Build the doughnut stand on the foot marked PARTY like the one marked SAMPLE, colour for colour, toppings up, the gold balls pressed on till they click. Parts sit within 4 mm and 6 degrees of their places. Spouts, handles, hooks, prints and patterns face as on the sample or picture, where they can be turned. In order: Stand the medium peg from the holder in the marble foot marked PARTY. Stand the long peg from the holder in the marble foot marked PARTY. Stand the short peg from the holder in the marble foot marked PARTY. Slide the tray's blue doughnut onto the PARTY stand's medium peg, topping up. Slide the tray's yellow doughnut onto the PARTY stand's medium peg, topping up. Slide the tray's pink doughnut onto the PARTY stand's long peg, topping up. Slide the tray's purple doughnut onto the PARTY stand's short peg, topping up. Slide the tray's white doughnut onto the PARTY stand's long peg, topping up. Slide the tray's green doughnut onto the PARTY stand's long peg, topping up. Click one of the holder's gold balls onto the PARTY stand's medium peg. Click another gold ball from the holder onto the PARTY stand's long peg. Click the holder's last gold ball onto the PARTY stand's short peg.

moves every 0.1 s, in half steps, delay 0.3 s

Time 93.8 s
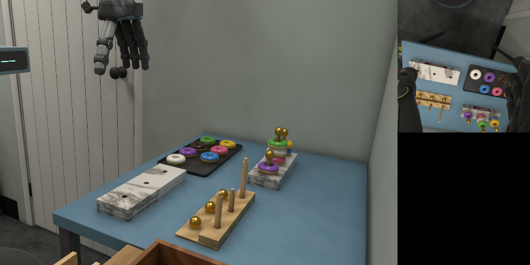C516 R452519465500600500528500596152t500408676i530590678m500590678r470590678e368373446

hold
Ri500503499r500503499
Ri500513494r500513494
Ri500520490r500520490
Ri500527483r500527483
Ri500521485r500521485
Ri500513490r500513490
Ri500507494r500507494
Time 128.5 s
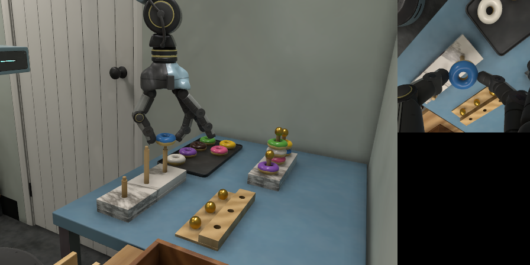C516 R487559440504600502595496532047t500463676i530609669m500533678r470607669e409401440

R500550500
R500552500m500496499
R500540500t500501500m500499500
R500526500t500499500m500501500
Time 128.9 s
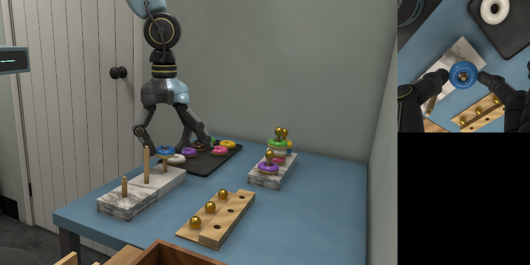C516 R487568441504600502595496532047t500463676i530609669m500533678r470607669e414406439

R498512499
Rt500499500m500501500
Rt500498500m500501500
Rt500496500m500503500
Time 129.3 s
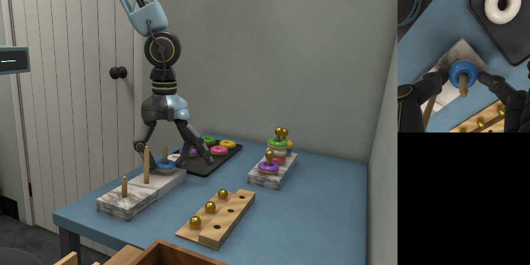C516 R487577441504600502595496532048t500463676i530609669m500534678r470607669e419412439

R500498500t500493500i500505496m500507500r500506496
R500490500i500510493m500507500r500511493
R500476500t500497500i500512491r500512492
R500452500i500510492r500510492
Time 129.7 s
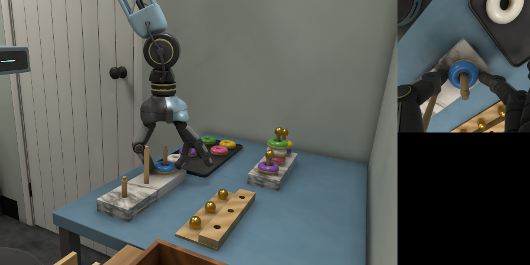C516 R487577440504600502595496532052t500461676i530609669m500536678r470607669e419412439

R501426502i500507495r500506495
R507420511t500499500r500504496
R514432521i500502498r500503498
R531460546
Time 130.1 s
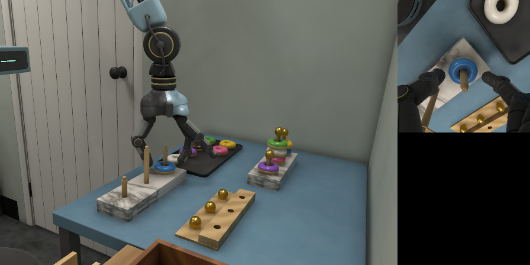C516 R487572440504600502595496532063t500456676i530620661m500542678r470620661e416409439

R548486572
R559506588
R559518590
R559522588
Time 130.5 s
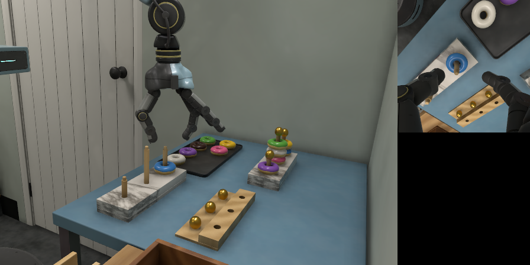C516 R490558445504600502595495532064t500455676i530624657m500542678r470625657e411402443

R559522590
R560522592
R557522590
R557522588
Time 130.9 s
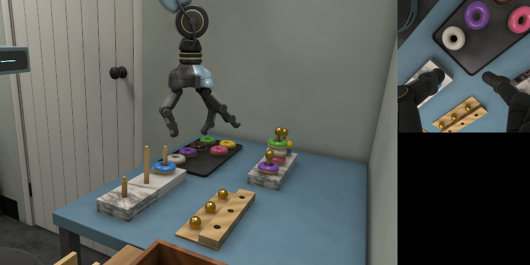C516 R502560465503600501595496532064t500455676i530624657m500542678r470625657e419409454

R559522590
R559522590
R559522590
R554526585
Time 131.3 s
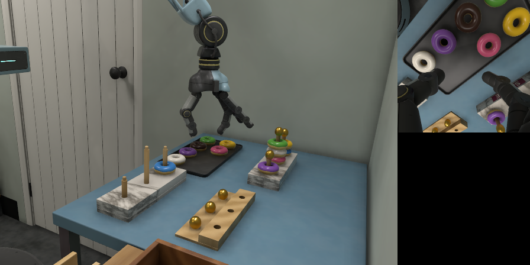C516 R515565484503600501595497532064t500455676i530624657m500542678r470625657e428419466

R550530578
R536530557
R520526530
R507516511
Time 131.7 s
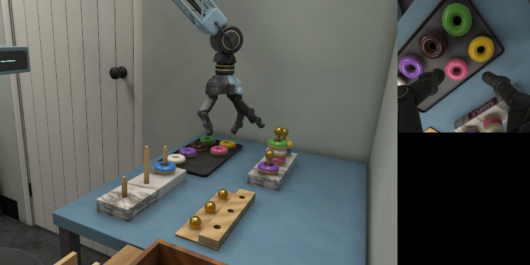C516 R527570504503600501595497532064t500455676i530624657m500542678r470625657e435433477

hold
hold
R499498498499500498500
hold
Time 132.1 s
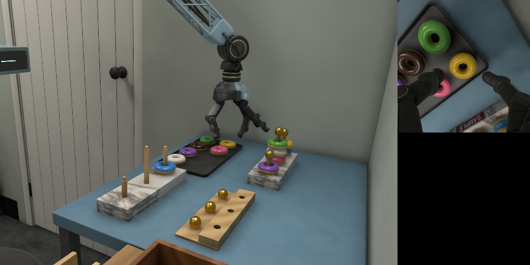C516 R533576512503600501595497532064t500455676i530624657m500542678r470625657e439442483

hold
R499506498
R498514499
R498524501
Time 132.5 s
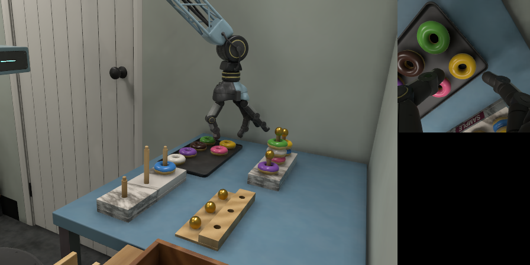C516 R533576512504600501595496532064t500455676i530624657m500542678r470625657e438442483

R500532500t500501500m500499500
R499532498t500504500m500496500
R499524498t500508500m500492500
R498512501t500510500m500490500
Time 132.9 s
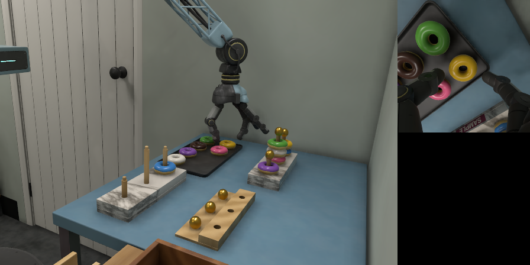C516 R533579512504600501595496532064t500455676i530624657m500542678r470625657e439443483

Rt500502500i500500501m500497500r500499501
Rt500503499i500496504m500496499r500496504
Rt500502499i500493506r500494505
Rt500504499i500493506m500493499r500494505
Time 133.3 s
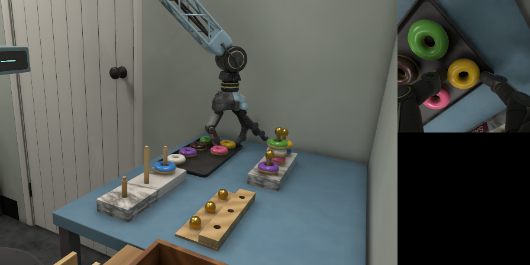C516 R533584512504600501595496532053t500461676i530624657m500536678r470625657e440447483

R500492500i500492506m500494499r500496503
R499478498i500493505
R492458486i500494504r500501499
R479442466i500495504
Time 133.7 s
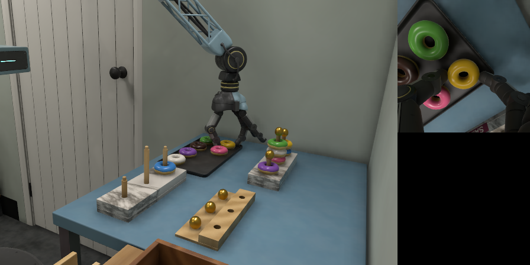C516 R532584512504600501595496532051t500461676i530619662m500536678r470617664e440447483

R464440443e474428455
R453452426
R446464415t500504500i500501499
R444470414
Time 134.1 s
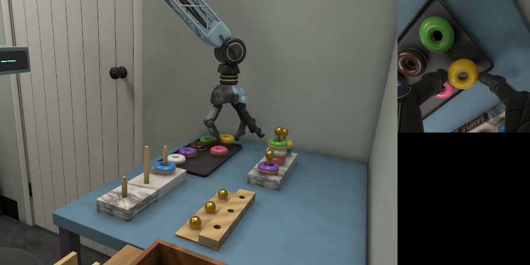C516 R530576509504600501595495532050t500462676i530611667m500535678r470612667e438439481

R442474414
R441474412i500499500
R443474412
R443474412i500497502
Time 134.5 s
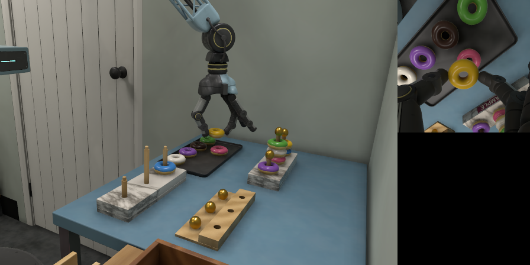C516 R520567492505600501595495532049t500462676i530610668m500534678r470612668e430423469

R441474412
R444474414
R444474414501500502500
R442476414
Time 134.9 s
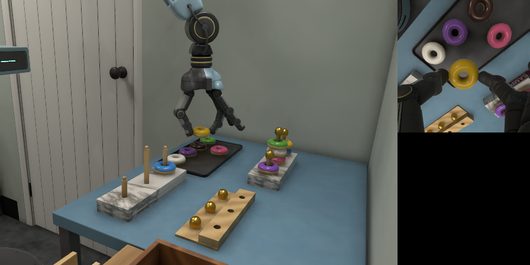C516 R507562473505600501595495532048t500463676i530609669m500534678r470612668e422412458

R445480417
R451486424
R462498444
R477510467
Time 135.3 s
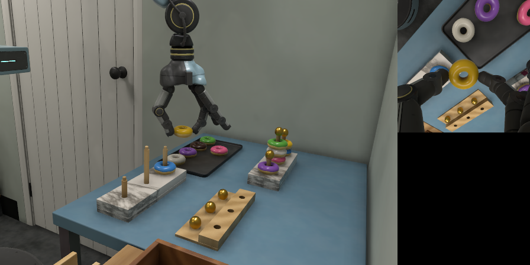C516 R495557454505600502595495532048t500463676i530608670m500534678r470612668e413403447

R490510486
R498504494
hold
R500500500
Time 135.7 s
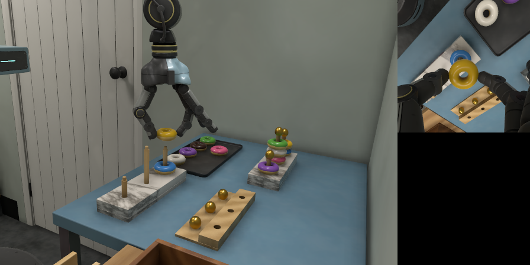C516 R487556441505600502595495532048t500463676i530608670m500534678r470612668e407399440

hold
R500508500
R500518500
R500530500
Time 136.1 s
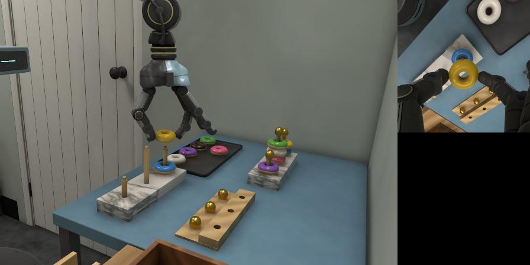C516 R486556440504600502595495532048t500463676i530608670m500534678r470612668e408400440

R500536500
R500540500
R500544500t500503499m500495499
R500540500t500501500m500498500r500502499
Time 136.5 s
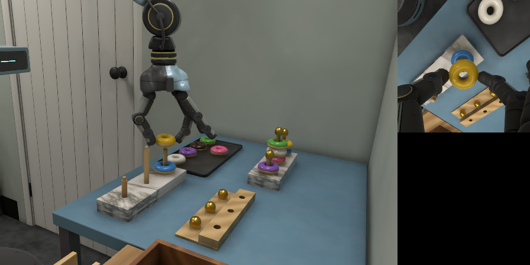C516 R486560440504600502595496532048t500463676i530608670m500534678r470612668e410402440

R500530500t500499500m500501500r500501500
R499516498
Rt500499500m500501500
Rt500499500m500501500
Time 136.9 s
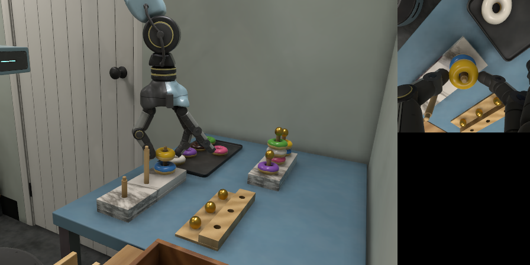C516 R486569440504600502595496532047t500463676i530608670m500534678r470612668e415407439

Rt500497500m500502500
Rt500493500i500503498m500506500r500503498
R500494500t500492500i500510493m500507500r500508494
R500482500t500495500i500513491m500505500r500507495
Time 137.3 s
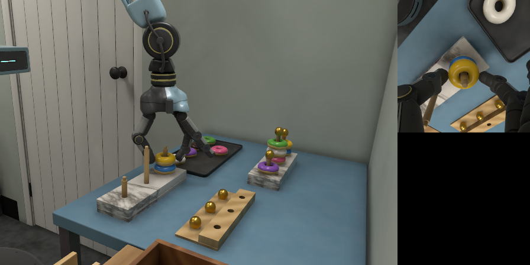C516 R486571440504600502595495532052t500462676i530608670m500536678r470612668e416408439

R501462502t500498500i500511491m500502500r500506495
R501438504i500507494r500505495
R510430516500494500500i500505496
R530446542500482500500r500505496
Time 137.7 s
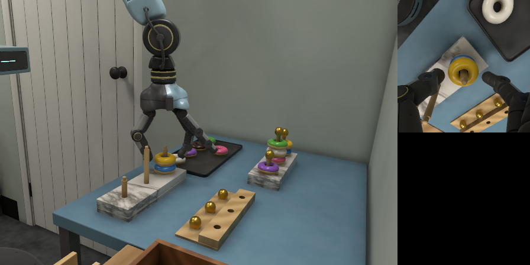C516 R487569440504600502595495532064t500455676i530618662m500542678r470617663e415407439

R547472566501474502500
R557500582501468502500
R563518587500464500500r500505496
R561530587500464500500
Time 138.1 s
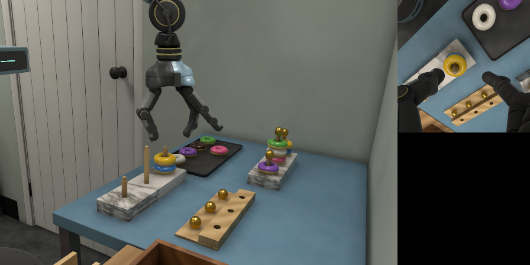C516 R491556447505600502591495540064t500455676i530625657m500542678r470619662e410401441

R561532587500464500500
R560534585500466500500
R561534587499466498500
R561534587501464498500
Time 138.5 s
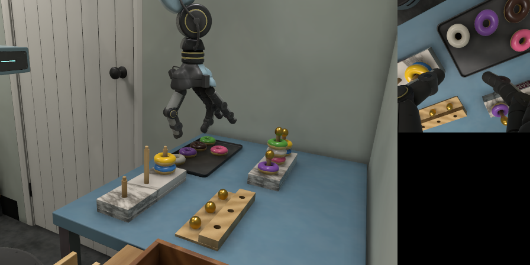C516 R504560465503600503578496563064t500455676i530625657m500542678r470624658e418409447

R558534584501466498500
R554538577499468498500
R544538563499474498500
R527532540502484499500
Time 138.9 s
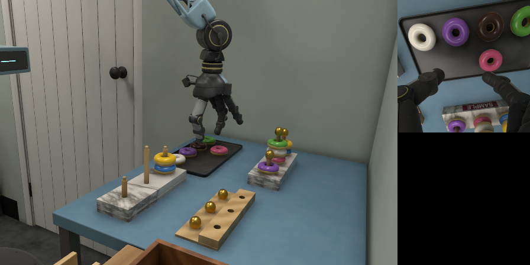C516 R517567484502600504559496581064t500455676i530624657m500542678r470625657e429423454

R513522517501494498500
R503510503499498498500
hold
hold
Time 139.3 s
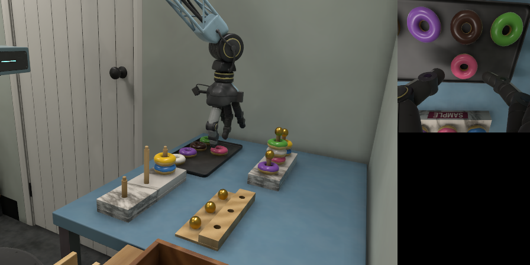C516 R525575496501600504545496589064t500455676i530624657m500542678r470625657e437436460

R499500498
hold
hold
R500506500
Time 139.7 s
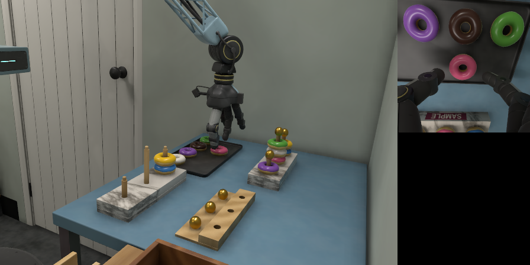C516 R525576496502600504544496590064t500455676i530624657m500542678r470625657e437437461

R498514499
R498524501
R498530501t500501500m500499500
R498528501t500505500m500496500
R500520500t500508500m500492500
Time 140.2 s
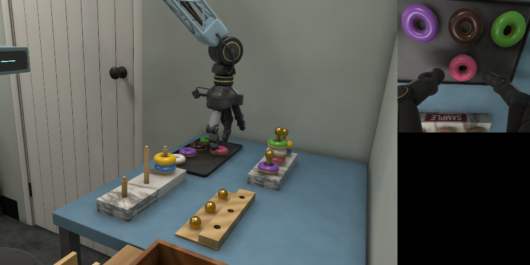C516 R525577496502600504544496590064t500455676i530624657m500542678r470625657e438438461

R500510500t500511500m500490500
Rt500503499m500496499r500499501
Rt500503499i500496503m500495499r500495504
Rt500504499i500494505m500493499r500493506
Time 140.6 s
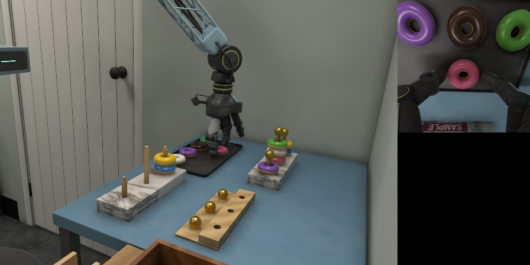C516 R525583496502600504544496590057t500459676i530624657m500539678r470625657e439441461

Ri500493506m500494499r500493506
R500488500i500492506r500492506
R499474498r500495504
R489454482500496500500i500496503r500497502
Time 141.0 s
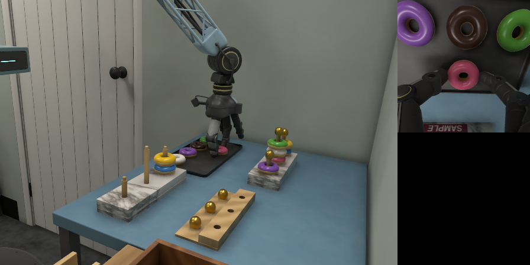C516 R525584496502600504544496590049t500462676i530621660m500535678r470620661e439441462

R476440463500488500500i500495503r500497502
R461440438502482499500
R450450422502478501500r500497502
R444460414501474502500
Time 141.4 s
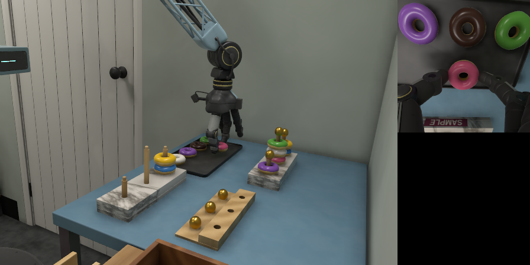C516 R524578495502600503543496590048t500463676i530613666m500534678r470614666e437437460

R443466412501472502500e457454425
R441468412501472502500e455458423
R442470408499474502500e452460428
R441470410501474502500
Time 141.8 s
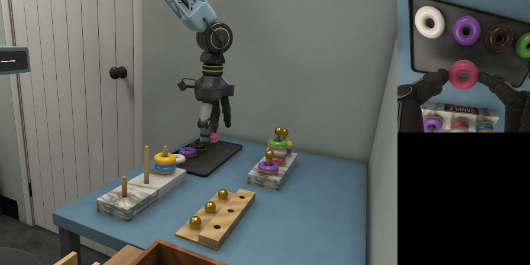C516 R514567479502600504528495596047t500463676i530609669m500534678r470610668e429424447

R441470412501474502500
R443468412501474502500
R443468412501472502500
R443470412501474502500
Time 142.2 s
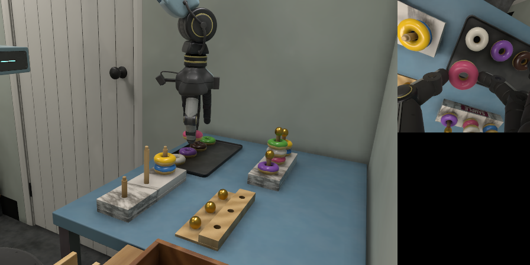C516 R501560460501600504507495600047t500463676i530609669m500534678r470610668e418414431

R443470412501474502500
R444474415501474502500
R450480422499476502500
R464494443498484501500
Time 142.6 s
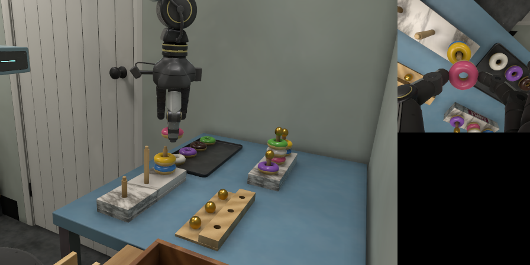C516 R489554441500600505487495599047t500464676i530609669m500533678r470610668e405407418

R479508466500490500500
R490510486
hold
hold
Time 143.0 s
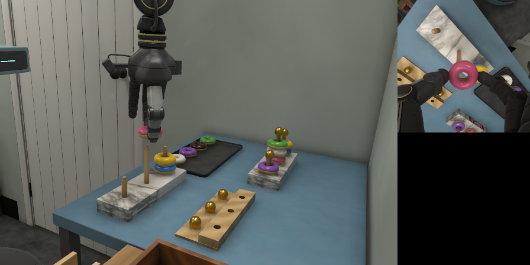C516 R479550424499600504470496595046t500464676i530609669m500533678r470610668e394403409

R500510500
R500522500
R500530500
R501534502
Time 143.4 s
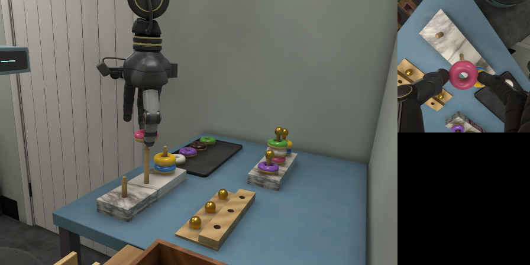C516 R477551423499600504468496595046t500464676i530609669m500533678r470610668e394404407

R500538500
R500544500
R500552500
R500556500
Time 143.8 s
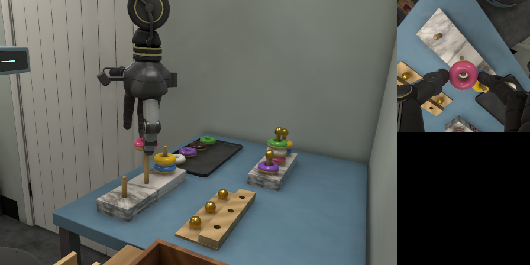C516 R477557423499600504468496595046t500464676i530609669m500533678r470610668e397407406

R500556500
R499552498i500499500r500499500
R500538500t500501500i500499500m500499500
R500524500t500499500i500501500m500501500r500501500
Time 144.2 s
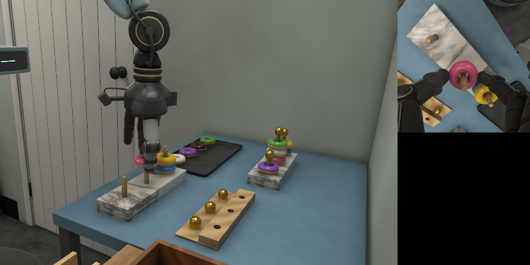C516 R478568423498600504468495595046t500464676i530609669m500533678r470610668e402413405

R498510501i500501500
Rt500499500m500501500
Rt500498500m500501500
Rt500496500m500503500r500501499
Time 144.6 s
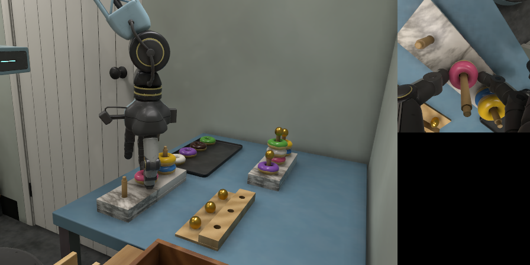C516 R478577423499600504468495595047t500464676i530608669m500534678r470610668e407418405

Rt500493500i500505497m500507500r500505496
R500494500i500510493r500506495
R500482500i500512491m500505500r500509492
R500460500i500510492r500509492
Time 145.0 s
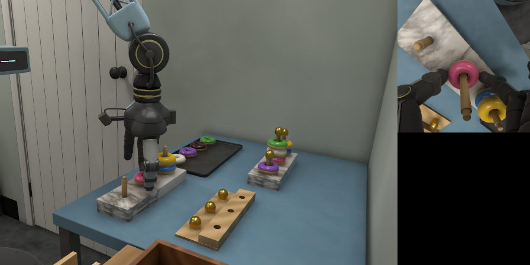C516 R478577423499600504468496595052t500461676i530609669m500536678r470611668e407418405

R500434500r500508494
R500416500i500504497r500505496
R501412502
R507424517
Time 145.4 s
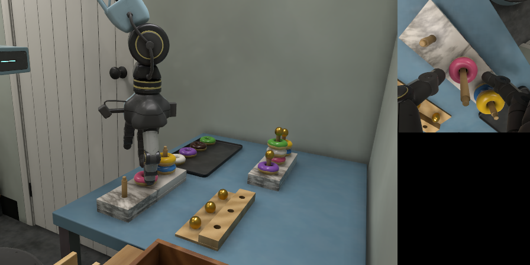C516 R478571423499600504468496595063t500456676i530622659m500542678r470621660e405416405

R516448543
R524476568501502502500i500501499
R531498587
R534512595500502500500i500502498
